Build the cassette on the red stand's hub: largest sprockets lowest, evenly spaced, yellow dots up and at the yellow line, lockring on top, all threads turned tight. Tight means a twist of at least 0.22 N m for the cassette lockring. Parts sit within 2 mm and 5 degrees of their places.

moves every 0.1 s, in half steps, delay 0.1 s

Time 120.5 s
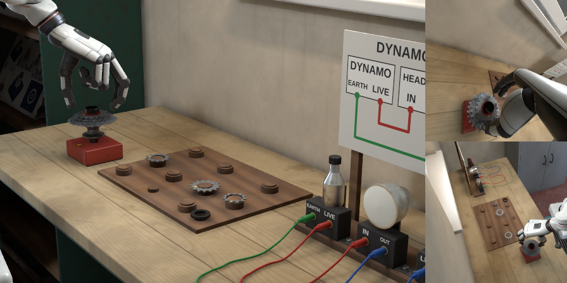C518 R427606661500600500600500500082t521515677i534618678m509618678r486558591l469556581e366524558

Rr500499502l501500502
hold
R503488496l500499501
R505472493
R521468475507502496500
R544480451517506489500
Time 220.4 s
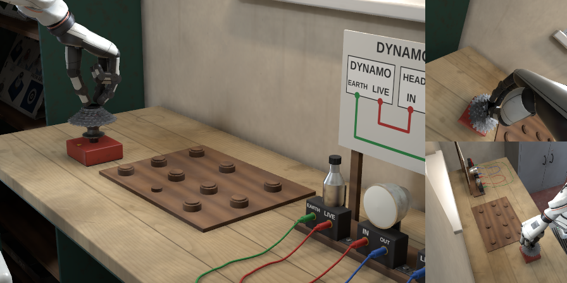C518 R426604662500600500582500558011t520550676i533583678m509583678r486557594l469555585e362523546

R500520496497578499500
R500520496496588497500
R500520496496590497500t502498501m499501501
R499520498495590498500
R499520498493590499500
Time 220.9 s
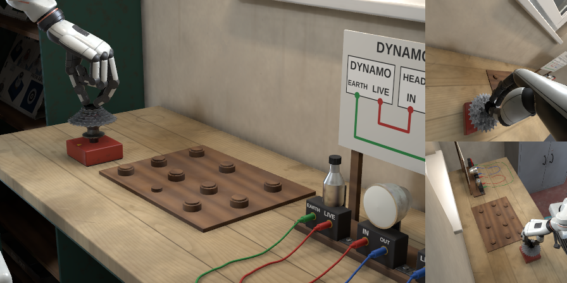C518 R426604662499600503600501493011t520551676i533583678m509582677r486557594l469555585e367524559

R499520498493590499500m500502501
R499518498493590499500t503498501
R499518498494592501500
R498518501494592501500
R500514500494582501500m501502501
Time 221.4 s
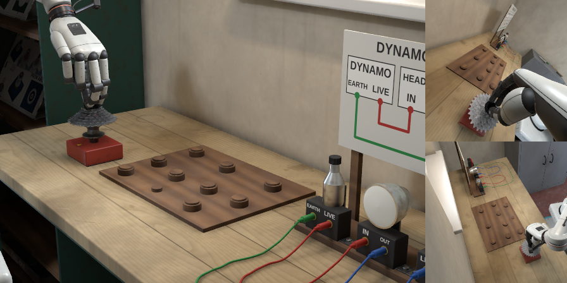C518 R425605662500600502559502420011t520550676i533583678m508583678r486557594l469555585e374530585

R500502500494556501500t504497501
R502492499496530502500
R500492500498514501500t502499500m500500499
Rt498501499m500499499
hold
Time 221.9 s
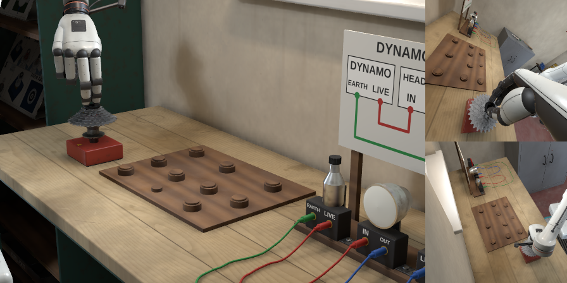C518 R425603662500600501517501401014t524548677i533583678m509584678r486557594l469555585e380537596

hold
R500500496500486500500t499496500i500505500m500504500
R500500496500468500500t499492500i500508500m500508500
R500498496500446500500
R500498496502424499500t500496500
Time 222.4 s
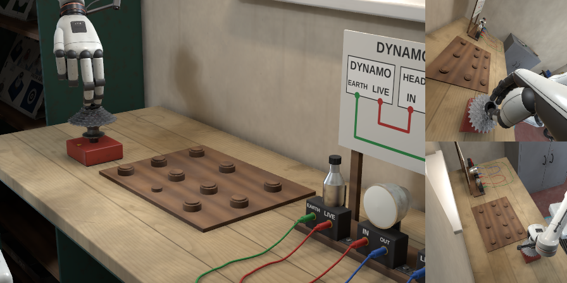C518 R425604662500600500534500406024t521544676i533589678m509589678r486557594l469555585e379536594

R500498496503414501500
R501496497503412501500
R502496499504412498500
R500496500504414498500
R501496497504414500500
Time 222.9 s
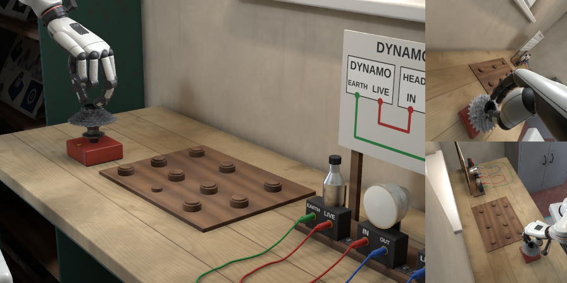C518 R426604662499600499592500461028t521542676i533591678m509592678r486557594l469555585e370526574

R502496499504414500500
R502496499504414500500
R500496500504414500500
R500496500506422499500
R502494499506432499500
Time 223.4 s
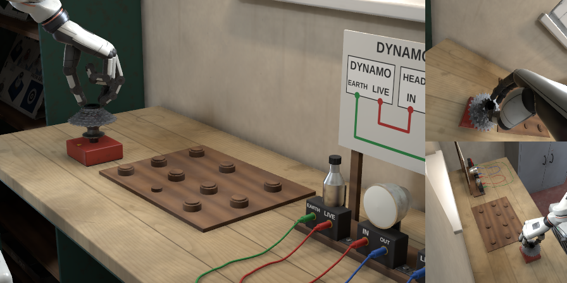C518 R426604662499600498591502541028t521542676i533591678m509592678r486557594l469555585e364523551

R504494498506456499500
R504494498504482500500
R501498497
hold
hold
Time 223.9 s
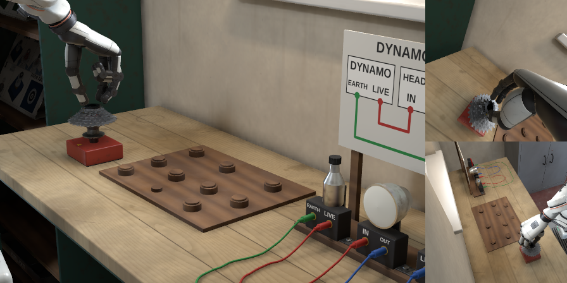C518 R427604662500600499576500565028t521542676i533591678m509592678r486557594l469555585e362524545

R499504498t500502500i500498500m500498500
R499508498t500505500i500495500m500495500
R499506498t500505500i500495500
Rt500504500i500494500m500495500
Rt500504500i500494500m500495500
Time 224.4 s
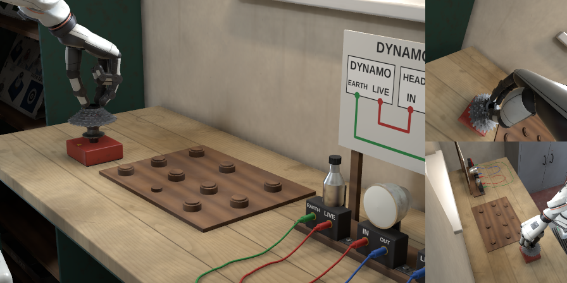C518 R426605663500600500577500564019t521546676i533586678m509587678r486557594l469555585e362524545

Rt500504500i500494500m500495500
Rt500504500i500494500m499500500
Rt500499500i500494500
Ri500494500
Rt501512496i499494497m500493497r500500499l501501498
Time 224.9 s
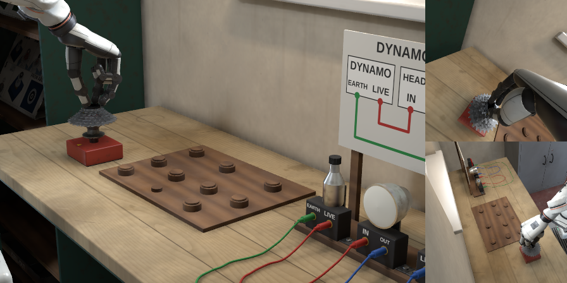C518 R427605663500600500577500564013t521548677i534579679m509586678r486557594l469555585e362524545

R499502498500502500500t502525492i497489495m500487495r500500496l501501496
R499506498500504500500t504535487i496484492m499484493
R499510498500508500500r500500496l501501496
R498514496500516500500t504534487r500500496l501501496
R498518496500528500500m500484493r500500496
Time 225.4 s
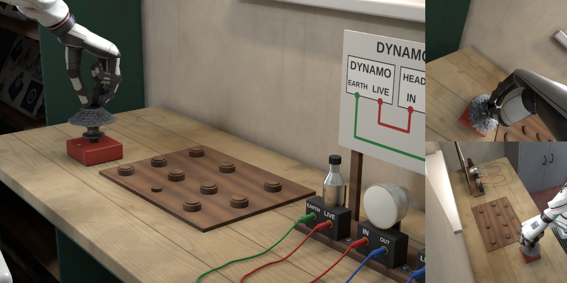C518 R427605663500600501580499560012t520548677i534579678m508583678r486557589l470556580e362523545

R497520495498550501500r500501496l500501497
R497520495496570502500r500501496l500501497
R495518496496582502500
R495518496496586502500r500501496l500501497
R496518497495588503500
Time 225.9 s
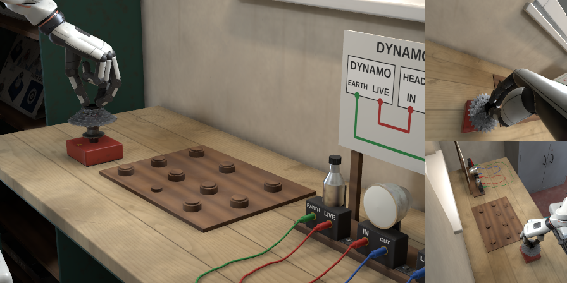C518 R427605662501600503600499506012t520548677i534579678m508584678r486558583l470558575e365523554

R496518497495590503500
R495518498495588503500r499502499l500501499
R495518498495588503500
R496516500496588505500
R496516500496586505500r500502499
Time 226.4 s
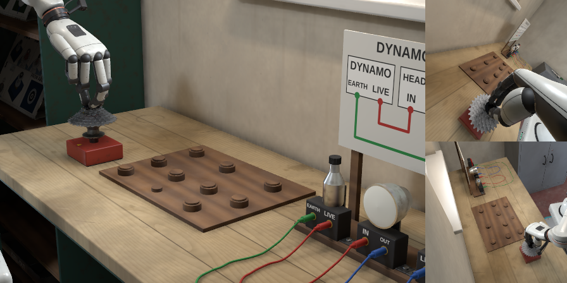C518 R426605662502600502571500429012t518548677i534578678m509584678r486560580l469560573e371528579

R496516500497570504500
R496516500498550505500
R496516500498540505500
R496516500499536503500
R496516500499522503500
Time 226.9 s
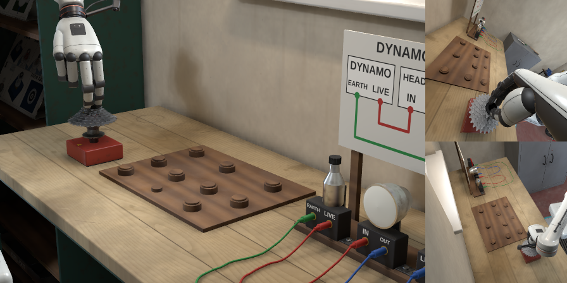C518 R426605662502600501524500403011t514549676i535578678m509585679r486561579l469560572e379536594

R496516500500510504500
hold
hold
R496506500t511530489i496487494m499484492r499500500
R496498500499498503500t510517494i498497497m499492495r499500504l502497503
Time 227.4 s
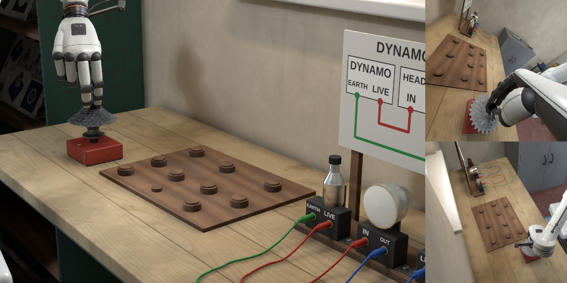C518 R426605662502600501517500402011t513549676i535578678m509585679r486561579l469560572e380537596

R495492498499488503500t509500499i500508500m500502498r500497510l501497508
R496488497501472502500t508492501i501512500m500506499r500498508l501497510
R503488496503448501500t505491501i500511500m501506500
R502494495503430501500i499507501m500505501r500500503l501499505
R501498497502420499500t500498500i499502500m500501500r500500503l500500502
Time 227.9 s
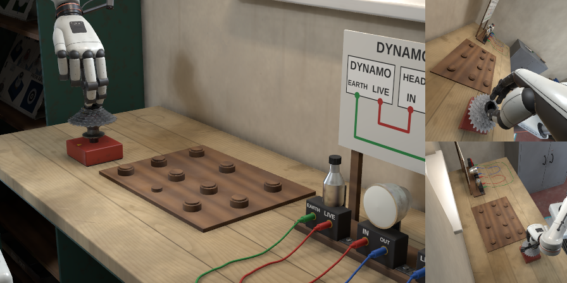C518 R425604662500600500546500411027t522542676i535591678m509591678r486559589l470556583e377534592

R501496497502418499500i499499500r500500503
R501496497502420499500r500499502
R501498497504420498500r500499502
R502498499504418500500
R500496500504422500500r500499501
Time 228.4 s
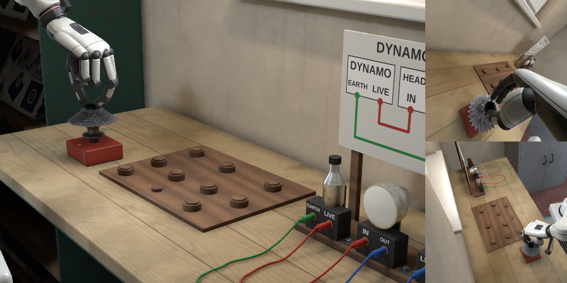C518 R426604662499600499595500469028t522542676i533591678m509591678r486558593l469556584e369526571

R501496497504450498500
R499498498504482498500
R500498500502496499500
R501498497
hold
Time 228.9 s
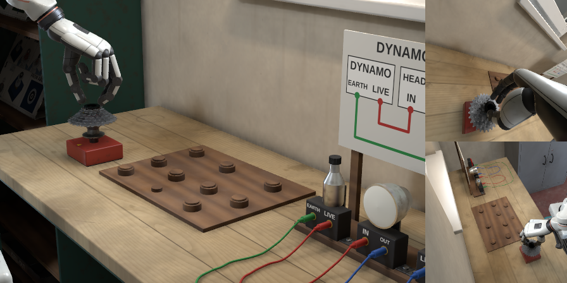C518 R426604662500600500600500500028t522542676i533591678m509591678r486557594l469556584e366524559

hold
R501506497t500502500i500498500m500498500
R501510497t500504500i500496500m500495500
R501508497
Rt500504500i500496500m500495500
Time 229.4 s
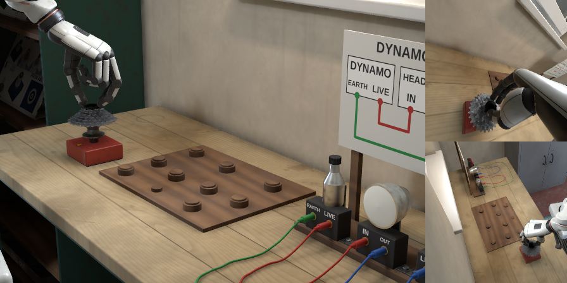C518 R426605662500600500600500500023t522544676i533588678m509588678r486557594l469556584e366524559

Rt500504500i500496500m500495500
Ri500496500m500495500
Rt499504500i500496500m500501500
Rt499499500i500496500m500501499
Ri500495500
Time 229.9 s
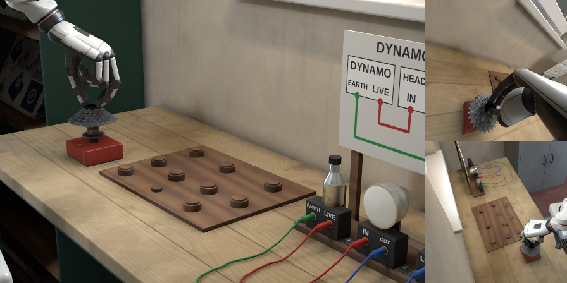C518 R426605662500600500600500500015t522548677i533583678m509585678r486557594l469556584e367524559

Rt500499500i500495500
Ri500495500
R498510496500504500500t500501500i500499500
R498518496500510500500t501513496i499495497m500495498r500500498l501500499
R498526496498516501500t503525492i497490496m499489496r500500496l501501496
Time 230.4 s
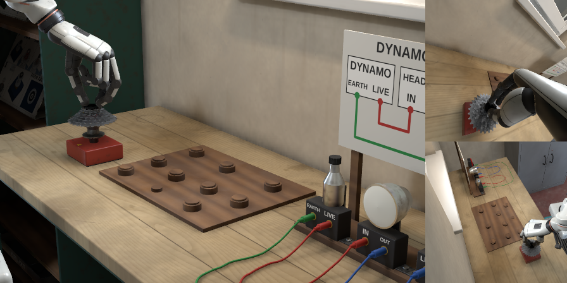C518 R427605662501600501600499497014t521546677i534578678m509585677r486557594l469556584e367524559

R498530496496524502500t504533488i497485494m499486494r500500496
R497532495496532502500r500500496l501501496
R497532495496536502500r500500496l501501497
R497532495495536503500r500501496l501501497
R496530493496536505500r500501496l500501497
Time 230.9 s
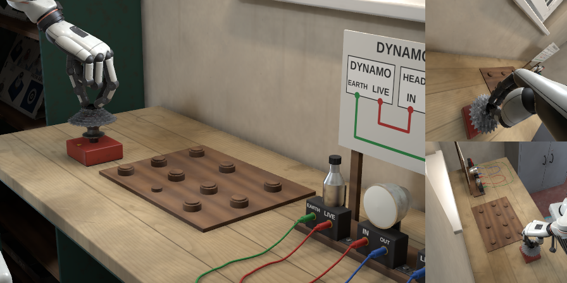C518 R427605662502600503596499472011t514548676i535577677m509585678r486557587l470557578e368524566

R496530493496538505500
R494530492496538505500i495488495r500501496l500501497
R494530492495538503500
R494530492496538505500r500501497l500501497
R494530492496538505500r499502498
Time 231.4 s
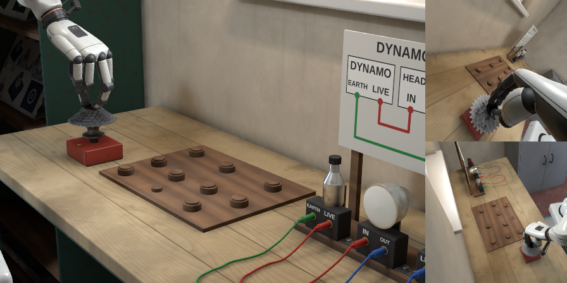C518 R427605662503600502581499442011t512549676i534577677m508585678r486558582l469559574e371527576

R492530493496538505500
R492530493496540505500
R492528493497536506500r500502499
R491528496497522506500
R491528496496510505500
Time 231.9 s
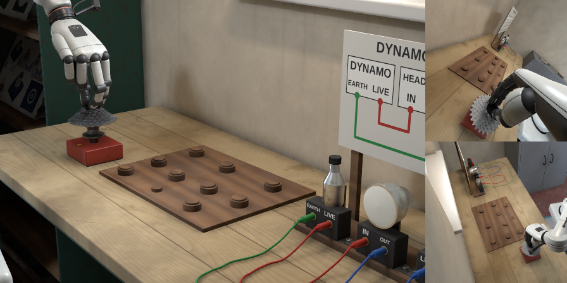C518 R427606662502600502559500419011t509549675i534576677m509585678r486561580l469559573e374530585

hold
R490528494
Rt515530490i497488495m499486493
R490520494t514521493i498494497m499490495r500499502l501499502
R490512494t513505499i500506500m500500499r500495505l501497505
R493504495t511493501i501513501m500506500r500497512l501498507
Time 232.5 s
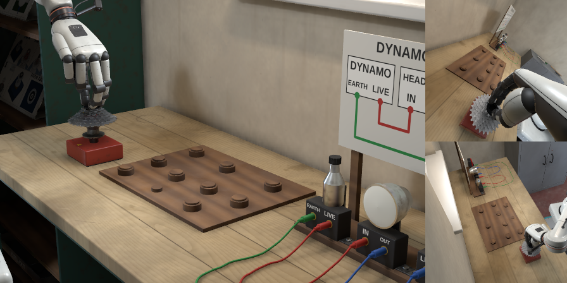C518 R426606662502600501558500419011t510549675i535577677m509586678r486560581l469559574e374531586

R494494494t511491502i501514501m500507500r500498510l500498505
Rt507490502i500514502l500499503
R501496497t504492501i498506500m500502500r500500503l500500502
Rt500498500i498501500r500500502l501500502
Rt498501500i499498500l501500502
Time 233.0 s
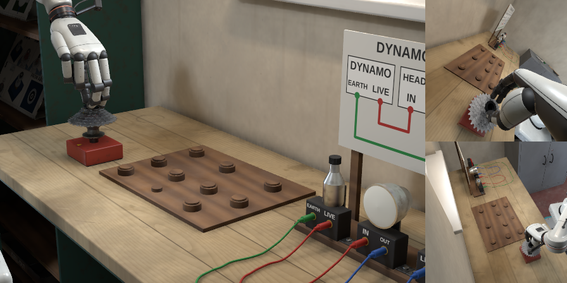C518 R425605662500600500557500418033t524539677i534594678m509593678r486557593l469556581e374531587

R501496497t498499500i500502500m500503500l500500502
R501480497t499492500i500508500m500509500l500500502
R497462495t500487500i500514500m500514501l500500502
R491440487505500497500t500483500i500516500m500516500
R484424474511500494500t500483500i500516500m500516500l501499501
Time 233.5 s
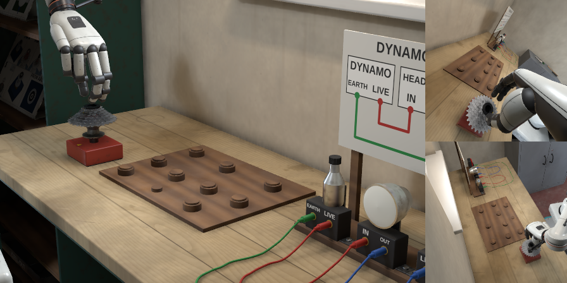C518 R425599661501600501557500418053t522530677i533604678m509604678r486557594l469556584e374531586

R471426454515500490500
R462432441520500487500t500494500
R458440434522500486500
R460446438522500486500
R468458449517502489500
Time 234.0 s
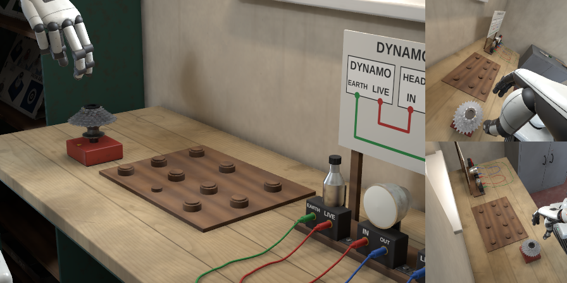C518 R417580648512597519558509419080t521515677i533617678m509617678r486557594l470555585e367524562

R478472464510502493500
R491488482503500496500
R497498495500500500500
hold
hold
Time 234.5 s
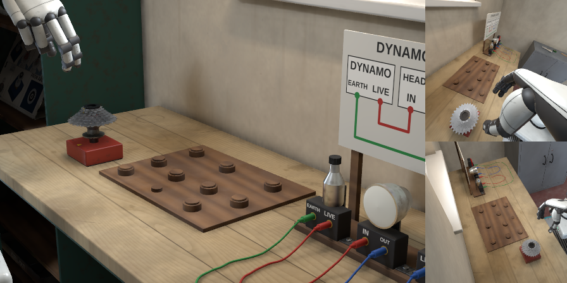C518 R413575642517595527558512420080t521515677i533617678m509617678r486557594l470555585e364523548

hold
hold
hold
R501498497
hold
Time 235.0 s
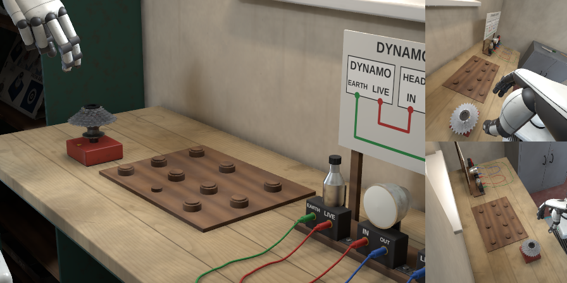C518 R413575642517595526558512420080t521515677i533617678m509617678r486557594l470555585e364523548

hold
hold
hold
hold
hold
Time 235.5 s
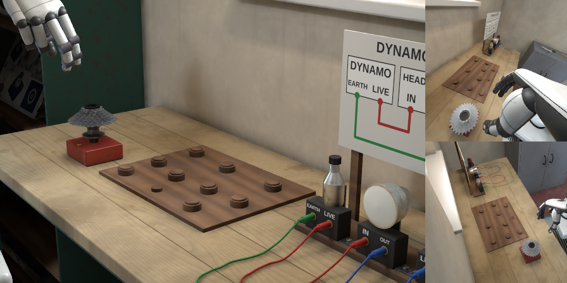C518 R413575642517595526558512420080t521515677i533617678m509617678r486557594l470555585e364523548

done
